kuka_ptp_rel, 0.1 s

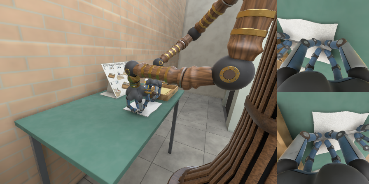R joints 51 61 -129 91 69 -41 5, 533 -137 26, -1 35 -94, 69 68 24, 21, tips 0 -19 179, 21 0 179, 0 21 179, -23 3 179. L joints -23 0 12 91 20 -86 -33, 530 53 26, 1 -35 -94, -72 65 -25, 23, tips 0 22 180, 21 0 179, 0 -21 179, -25 -4 180. Torso joints 595. Base. Camera 181 715 378, 45 -84 -31, -87 -49 4

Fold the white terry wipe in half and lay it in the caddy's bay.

R: PTP_REL {A1 -0.08, A2 0.10, A3 0.00, A4 0.16, A5 -0.32, A6 -0.26, A7 0.49}
R: GRIP(13.3)
R: SET_index({index_x -2.7, index_y 0.0, index_z 0.6})
R: SET_middle({middle_x 0.0, middle_y -1.2, middle_z 0.7})
R: SET_ring({ring_x 3.1, ring_y 0.1, ring_z 0.9})
L: PTP_REL {A1 0.03, A2 -0.02, A3 0.02, A4 0.01, A5 0.01, A6 -0.01, A7 -0.05}
L: GRIP(15.0)
L: SET_thumb({thumb_x 0.0, thumb_y -2.6, thumb_z -0.5})
L: SET_index({index_x -3.4, index_y 0.0, index_z 0.0})
L: SET_middle({middle_x 0.0, middle_y 0.9, middle_z -1.0})
L: SET_ring({ring_x -1.8, ring_y 0.5, ring_z -0.4})
